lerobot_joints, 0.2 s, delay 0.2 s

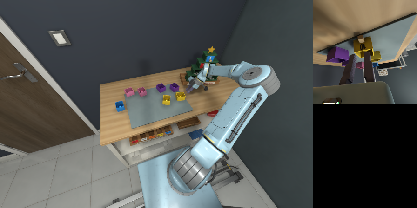R joints 70 53 53 89 -35 75 -120, 517 -267 81, 8 47 -88, -98 19 1, 21. Torso joints 440. Base. Camera 15 159 625, 63 -21 -75, -32 -95 0
{"j1.pos": 69.8, "j2.pos": 52.8, "j3.pos": 53.2, "j4.pos": 89.3, "j5.pos": -34.8, "j6.pos": 74.5, "j7.pos": -119.6, "grip.pos": 29, "t1.pos": 440.0, "forward.pos": 0.0, "left.pos": 0.0, "turn_left.pos": 0.0}

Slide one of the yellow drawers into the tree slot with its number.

{"j1.pos": 69.8, "j2.pos": 53.9, "j3.pos": 53.1, "j4.pos": 89.6, "j5.pos": -34.9, "j6.pos": 73.8, "j7.pos": -120.5, "grip.pos": 29, "t1.pos": 440.0, "forward.pos": 0.0, "left.pos": 0.2, "turn_left.pos": 0.0}
